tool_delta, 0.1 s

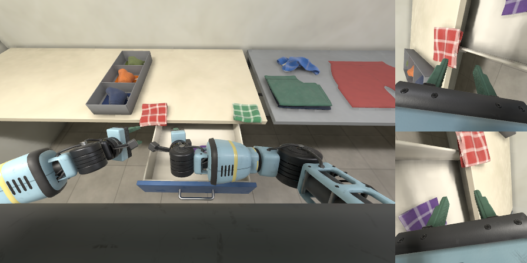R -89 501 337, -22 58 78, 0 -80 60, 51. L -246 486 335, 24 60 77, 0 79 -62, 51. Base. Head 0 54. Camera 1351, 0 81 59, 100 0 0

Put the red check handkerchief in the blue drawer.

R521498526487502496500 L466500512514500503500
